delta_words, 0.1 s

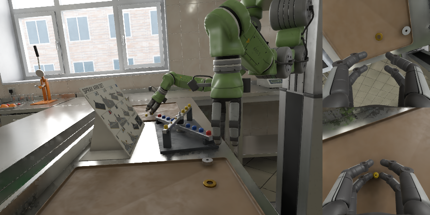R -94 297 1361, -56 80 22, 36 0 93, 14, tips 18 -13 147, 18 17 146, -18 14 147, -18 -17 146. L 146 179 485, 0 100 0, 39 0 92, 41, tips 19 28 146, 18 -29 146, -18 -29 146, -18 29 146. Base. Camera 327, -1 20 98, 100 7 0

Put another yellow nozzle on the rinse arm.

R right 0 close 8t500505500i500496500m500495500r500504500 L right 0 open 1t500500500i500500500m500500500r500500500 B500500500
